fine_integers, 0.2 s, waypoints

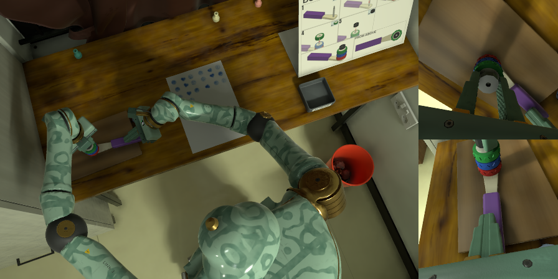R 602 51 43, 22 74 -63, 96 -28 0, 0. L 654 166 81, 0 0 -100, 15 -99 0, 25. Base. Camera 167 58 1223, 22 -17 -96, -63 -78 0
60226,5118,4300,-19655,-14673,-9272,0,65443,16625,8078,31298,2394,11,2503,0,0,0

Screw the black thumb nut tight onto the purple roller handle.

60246,5087,3553,-19775,-14701,-9104,0,65486,16626,8019,31298,2394,2,3803,6,-9,1
